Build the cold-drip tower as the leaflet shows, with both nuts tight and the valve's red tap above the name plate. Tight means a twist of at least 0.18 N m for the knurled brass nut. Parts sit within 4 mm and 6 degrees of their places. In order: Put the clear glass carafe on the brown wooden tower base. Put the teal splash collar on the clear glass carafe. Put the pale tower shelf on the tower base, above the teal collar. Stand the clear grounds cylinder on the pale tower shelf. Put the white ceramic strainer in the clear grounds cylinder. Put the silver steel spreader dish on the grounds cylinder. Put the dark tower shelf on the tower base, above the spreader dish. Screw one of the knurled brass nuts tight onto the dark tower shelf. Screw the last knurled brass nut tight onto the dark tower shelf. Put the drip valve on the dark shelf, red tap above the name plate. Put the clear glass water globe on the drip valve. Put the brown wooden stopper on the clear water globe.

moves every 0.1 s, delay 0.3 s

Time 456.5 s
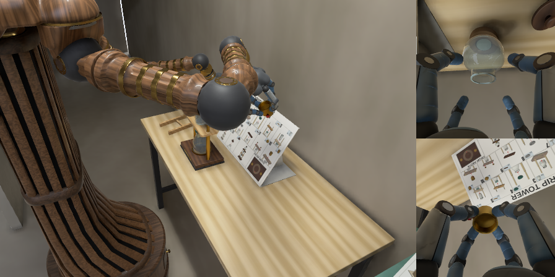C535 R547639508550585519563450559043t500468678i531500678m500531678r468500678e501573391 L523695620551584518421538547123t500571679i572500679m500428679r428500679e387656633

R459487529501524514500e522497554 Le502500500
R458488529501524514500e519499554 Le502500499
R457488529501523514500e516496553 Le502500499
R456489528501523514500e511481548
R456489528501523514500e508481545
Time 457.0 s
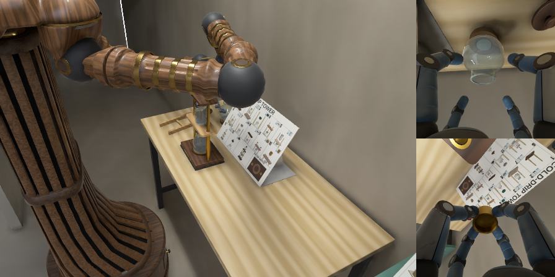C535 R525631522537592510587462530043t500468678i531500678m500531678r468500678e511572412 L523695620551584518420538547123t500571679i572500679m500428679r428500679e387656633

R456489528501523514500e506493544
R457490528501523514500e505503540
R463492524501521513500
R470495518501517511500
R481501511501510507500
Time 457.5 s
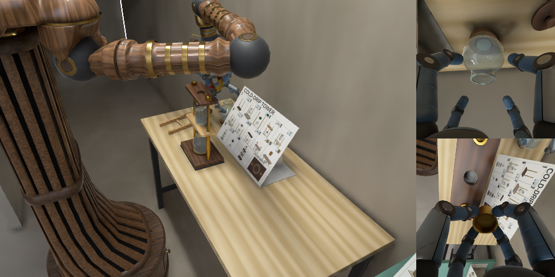C535 R501626537515599500598485487043t500468678i531500678m500531678r468500678e517565437 L523695620551584518420538547123t500571679i572500679m500428679r428500679e387657633

R490506504
R496506500
hold
hold
hold
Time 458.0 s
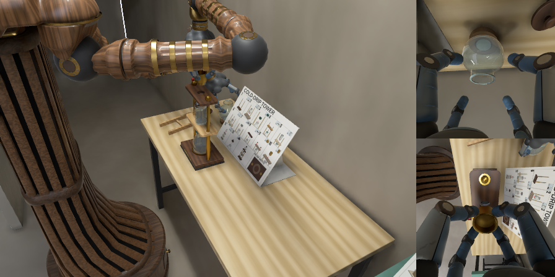C535 R488625546501600500592499462043t500468678i531500678m500531678r468500678e518568448 L523695620551584518421538547123t500571679i572500679m500428679r428500679e387657633

hold
hold
hold
R499499498
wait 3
R499503499501500498500
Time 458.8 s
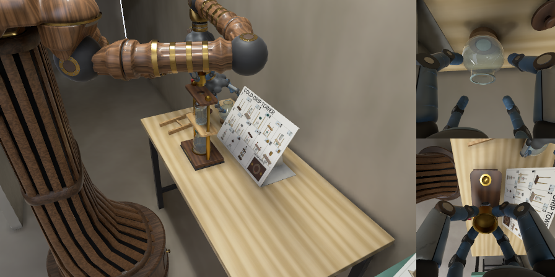C535 R487626546500600500593500462043t500468678i531500678m500531678r468500678e518569448 L523695620551584518421538547123t500571679i572500679m500428679r428500679e387657633

R498508498502500495500
R497513497503501493500
R497516496504501492500e500504495
R498514497e500504496
R499509498501500498500
R498505498
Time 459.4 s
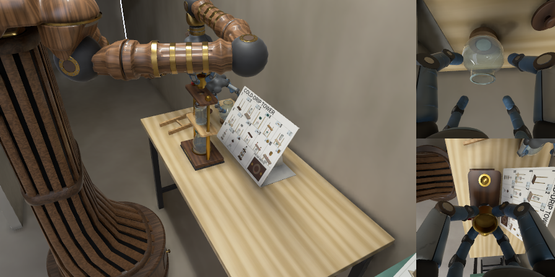C535 R487630546506600502592495462043t500468678i531500678m500531678r468500678e518570447 L523695620551584518421538547123t500571679i572500679m500428679r428500679e387657633

R497502498
R498500499499500503500
R499499500498500505500
R501500500497500507500t500512495m501481490r520501490
R503502500497500508500
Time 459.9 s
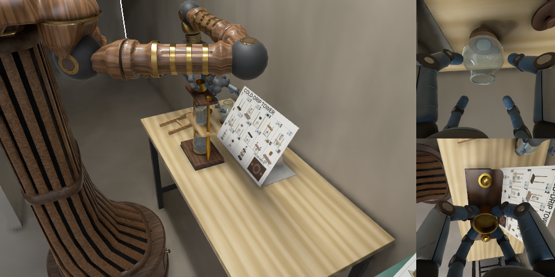C535 R487635545511599505592491461043t500468678i531500678m500531678r468500678e518571446 L523695620551584518421538547123t500571679i572500679m500428679r428500679e387656632

R502504500498500505500
R501505500499500502500
R500505500
R500505499
R500503498
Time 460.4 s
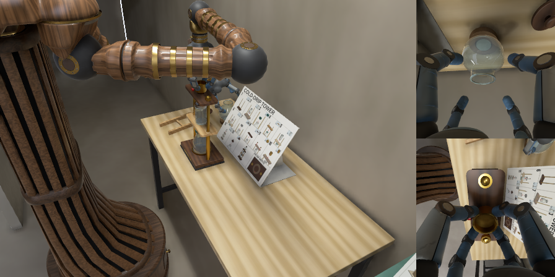C535 R487636546500600500592500461043t500468678i531500678m500531678r468501678e518575447 L523695620551584518421538547123t500571679i572500679m500428679r428500679e387656632

hold
hold
R499500499t500509496i483500492m500486494r515501493 L499505498
Rt500503499i494500498m500495498r505500498 L499512497
Rt500499500i501500500m500501500r499500500 L499520497
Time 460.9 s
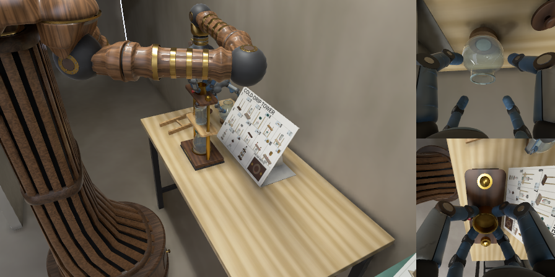C535 R488638546500600500592500461043t500468678i531500678m500531678r468501678e518576447 L523695620551584518421538547123t500571679i572500679m500428679r428500679e387656632

Rt500499500i501500500m500501500r499500500 L499527497
R499495499t500498500i502500500m500501500r498500500 L500528497
R500488499t500498500i502500500m500502500r498500500 L499523498
R501478496500499499500t500495500i506500500m500506500r495500500 L498517499
R502470492500497498500t500494500i506500500m500507500r495500500 L499513500e500501498
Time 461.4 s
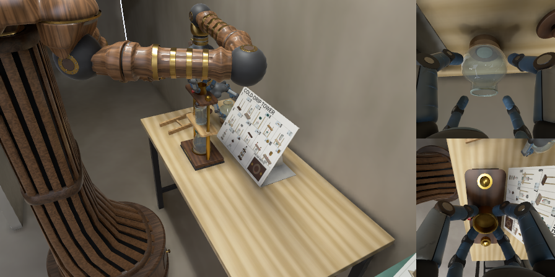C535 R488638546500600500592500461047t500466678i533500678m500533678r467501678e518576447 L523704619551584518421538547123t500571679i572500679m500428679r428500679e385659629

R506469484502489495500 Le502499501
R511473476504481491500m500503501r497500501 L499501499
R514475468504478490500m500502501
R515474465504477490500i501500501e492489451
R516474463503476490500i501500500e488489449
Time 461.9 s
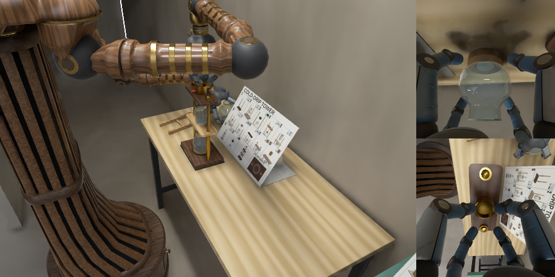C535 R490626542504600501595497469060t500459678i539500678m500539678r461501678e518569443 L523713619551584518421538547123t500571679i572500679m500428679r428500679e384661626

R516475462500476491500
R517477461496476494500
R518479461493476496500e482480459
R518480459491476497500e479471459
R517480458490476497500e480481463
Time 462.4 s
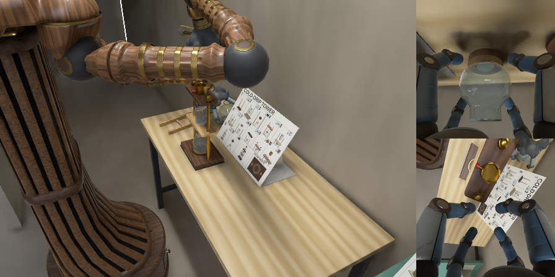C535 R499612524519597513597479512062t500459678i540500679m500541679r460501679e513564416 L523713619551584518421538547123t500571679i572500679m500428679r428500679e384662627

R516483458491476497500e480492466
R516485459491477496500e475481465
R516485458492477495500e472483464
R515485457493477495500e473498464
R514488459494478496500e476508469
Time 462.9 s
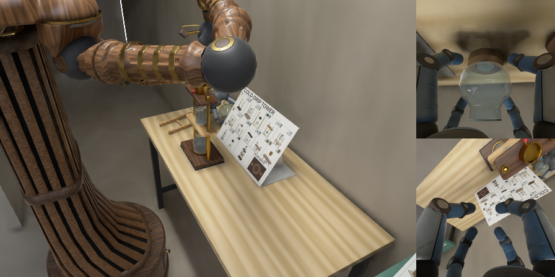C535 R509602501521597508579478558062t500459678i541500678m500541679r460501679e501555393 L523713619551584518421538547123t500571679i572500679m500428679r428500679e384661626

R513491465494481496500e476499473
R509494476495487496500e479488481
R504496486497493497500e485487489
R500497494498497499500
hold
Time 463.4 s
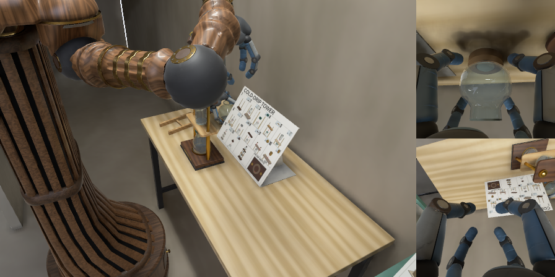C535 R518595478526596507546482587062t500459678i541500678m500541679r460501679e485552374 L523713619551584518421538547123t500571679i572500679m500428679r428500679e384661626

R499499501
hold
hold
hold
R498499501
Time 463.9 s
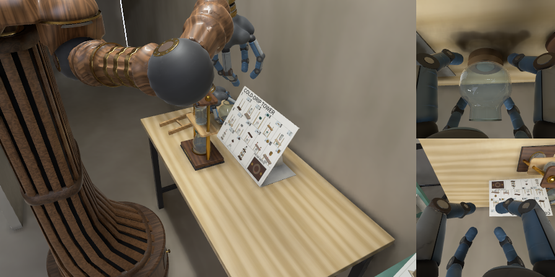C535 R519594474527596505539484591062t500459678i541500678m500541679r460501679e481549371 L523713619551584518421538547123t500571679i572500679m500428679r428500679e384661626

R497499502
hold
hold
hold
Lt500494500i494500500m500506500r506500500
Lt500489500i489500500m500511500r511500500
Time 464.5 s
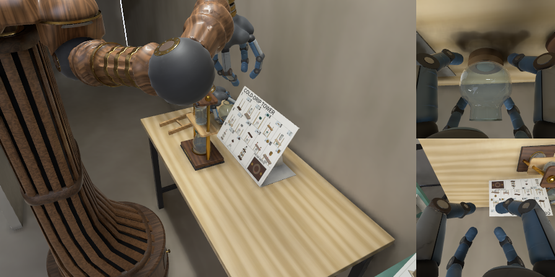C535 R519594475527596505539484591062t500459678i541500678m500541679r460501679e481548371 L523713619551584518421538547123t500571679i572500679m500428679r428500679e384661626

Lt500488500i488500500m500512500r512500500
Lt500489500i488500500m500512500r511500500
Lt500494499i492500499m500508499r508500499
Lt500488497i483500496m500518496r518500496
Lt500482494i474500492m500528492r528500492
hold
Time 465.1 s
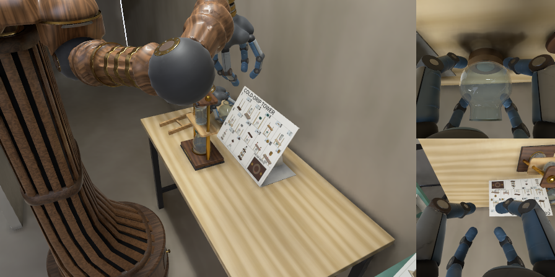C535 R519594475527596505539484591062t500459678i541500678m500541679r460501679e481548371 L523713619551584518421538547100t500559679i560500679m500439679r439500679e384661626

L499495500i477499493m499526493r526500493
L499490500t500485496i478499494m499525493r525500493
L499480500i479499494r524500493
L498467500m499524493
L497456498m499524494
L496450495e511486514
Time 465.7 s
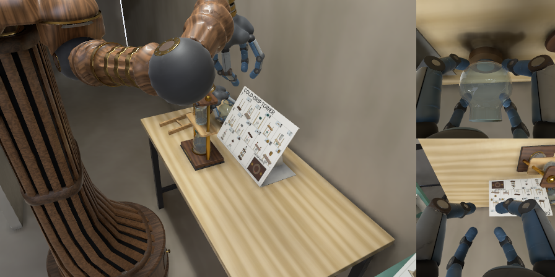C535 R519594475527596505539484591062t500459678i541500678m500541679r460501679e481548371 L523712619551584518420538547096t500557678i557500678m500441678r441500679e384661627

L494448490500502500500e512484516
L492447486500504500500e511483515
L490449482500506501500e511483514
L488451480500507501500e512483513
L487452477500507501500e513484512
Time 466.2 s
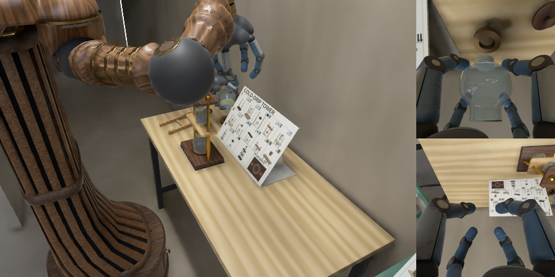C535 R519594475527596505539484591062t500459678i541500678m500541679r460501679e481549371 L521689616551584518421538548096t500557678i557500678m501441678r442500678e388655633

L487452476500506500500e516484510
L486454474499506500500e517483509
L485456472499506501500
L484457471500505501500
L484458469500505500500t500486496i479498495m498523494r523500494e524480506
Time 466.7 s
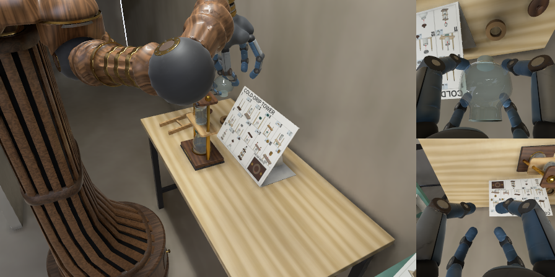C535 R519594475527596505539484591062t500459678i541500678m500541679r460501679e481549371 L515662605553584512427538557096t500557678i557500678m501441678r442500678e393647639

L483459467500505500500e524464516
L482461466500504500500e525447525
L481463464499505500500e524436527
L481465463499506501500t500485496i478498494m498525493r524500493e524436522
L481466462499507501500e525439513
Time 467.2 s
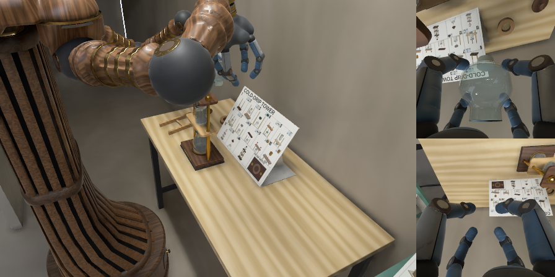C535 R519594475527596505539484591062t500459678i541500678m500541679r460501679e481548371 L507639588553584507432538563096t500557678i557500678m500441678r441500678e405634645

L480468460499508500500e525449505
L479470459499509500500e527464494
L480471458499508500500e530476487
L481473460499508500500e528471487
L482476464500508500500e522458493
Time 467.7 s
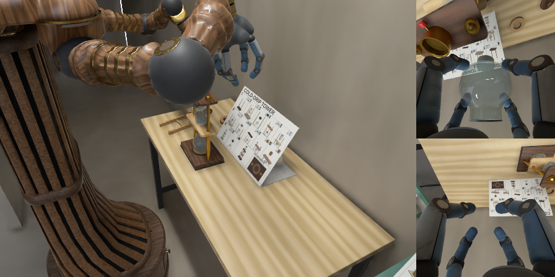C535 R519594475527596505539484591062t500459678i541500678m500541679r460501679e481548371 L497621568554584501439538570096t500557678i556500678m500441678r441501678e418602654

L486484473500506499500e512458499
R498498501 L491497485e503474502
L495504494e499489502
L498502499499501501500
hold
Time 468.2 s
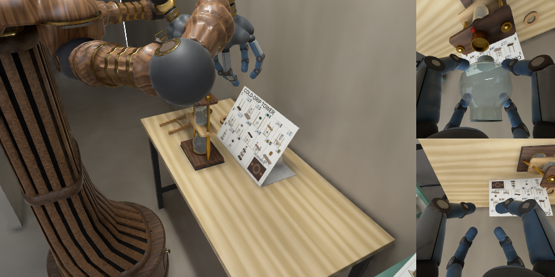C535 R519594474527596505539484591062t500459678i541500678m500541679r460501679e481548371 L488609548554584495450538578096t500557678i556500678m500441678r441501678e431582649

hold
hold
L498504499499500498500
L497511499499500496500r525499493
L495518500499500494500
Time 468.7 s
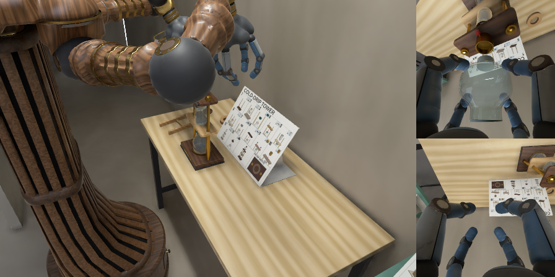C535 R519594475527596505539484591062t500459678i541500678m500541679r460501679e481548371 L487610546554584493450538578096t500557678i556500678m500441678r441501678e431579649

L494523500499500492500
L496519500
L497512500
L496506500
L495502501
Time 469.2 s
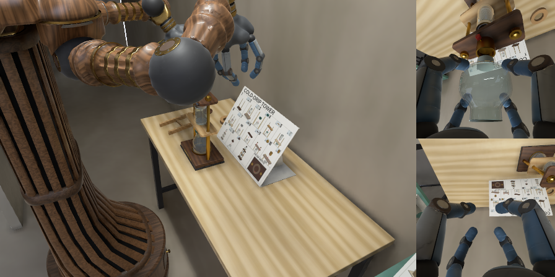C535 R519594475527596505539484591062t500459678i541500678m500541679r460501679e481548371 L486618546561579492454543577096t500557678i556500678m500441678r441501678e428587651

L497499501500500502500e500497500
L500498501500500505500e503493499
L502499500501500508500
L503501500501500509500
L503504499
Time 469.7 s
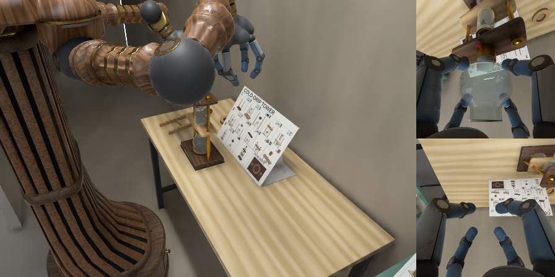C535 R519594475527596505539484591062t500459678i541500678m500541679r460501679e481548371 L485621546561579492454544577096t500557678i556500678m500441678r441501678e427590651

L501505500
L499505500500500500500
L499505500
hold
hold
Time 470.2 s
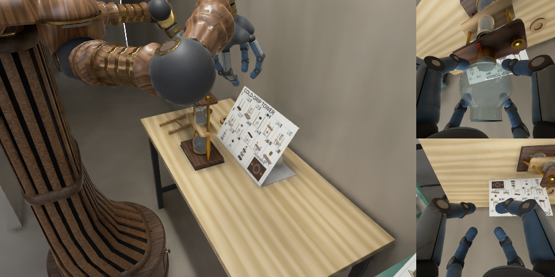C535 R519594475527596505539484591062t500459678i541500678m500541679r460501679e481548371 L487623545552585493449537578096t500557678i556500678m500441678r441501678e430588649

L499500500t500489497i484499496m499519495r519498495
Lt500496499i494500499m500506499r507499499
Lt500501500i501500500m500499500r499500500
L499499501t500501500i501500500m500499500r499500500
L497495501500500501500t500502500i502500500m500498500r499500500
L493488501500500503500t500502500i502500500m500498500r498500500
L487476502501500506500t500506500i506499500m500495500r495500500
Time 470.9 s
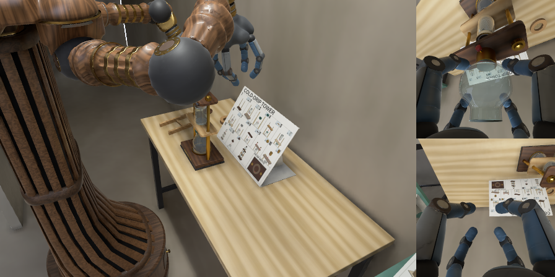C535 R519594475527596505539484591062t500459678i541500678m500541679r460501679e481548371 L487625545552585493449537578098t500558678i557500678m500440678r440500679e430589649

L482466503501500509500t500511500i511500500m500490500r490500500e508472497
L479459502501500511500t500509500i509500500m500493500r493500500e509465496
L479457505502500511500e507463497
L489467516501500507500e489462508
L500483528e468464523
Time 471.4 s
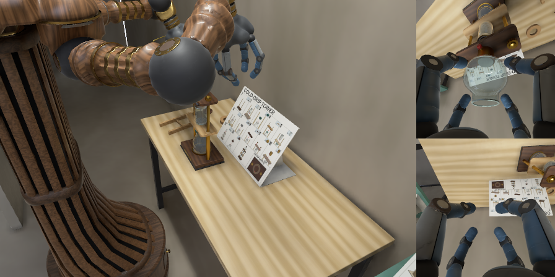C535 R519594475527596505539484591062t500459678i541500678m500541679r460501679e481548371 L483616546545589494446532578110t500565678i564500678m500435679r435501679e432581648

L507500541500500501500e456480531
L510512548e457504528
L511518550e460521524
L511520548e463527521
L510523545e466527516
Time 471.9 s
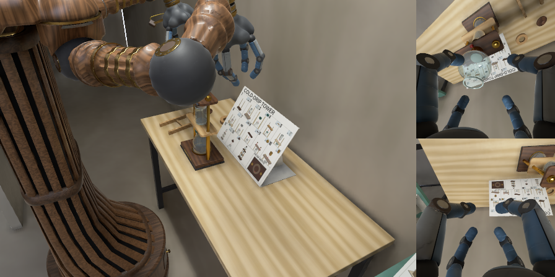C535 R519594474527596506539484591062t500459678i541500678m500541679r460501679e481548371 L479603557535594496443525579119t500570678i569500678m500431678r431500679e422563656

L509526542502502499500e468523513
L507528539507506498500
L506529536512509497500
L504535534514511497500
L504538533514512497500e483519503
